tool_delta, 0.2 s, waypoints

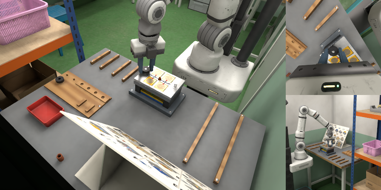R 35 433 534, 0 100 0, 94 0 33, 33. Camera 545, 4 74 67, 100 -6 0

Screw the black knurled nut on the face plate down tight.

R501500500500500556468
